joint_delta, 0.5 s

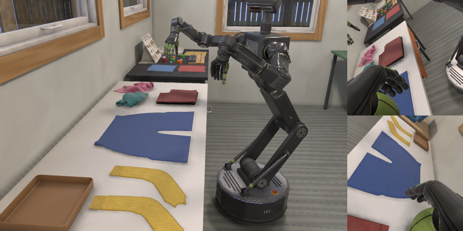R joints 82 47 -52 83 95 -86 -25, 540 -224 1135, 1 0 -100, 50 87 0, 96, tips 15 -12 123, 21 106 124, 4 106 125, -13 107 122, -28 104 102. L joints 61 63 -31 93 115 -108 -58, 400 328 1111, -1 0 -100, 9 100 -1, 51, tips 15 -14 124, 21 -80 125, 4 -80 125, -12 -81 122, -28 -83 109. Torso joints 449. Base. Camera 933 1771 1534, -18 -91 -38, -98 19 0

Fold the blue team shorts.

R500501500501500500500500t500500500i500500500m500500500r500500500l500500500 L500500500501501500501501t500501499i500500500m500500500r500500500l500500500 B590627498
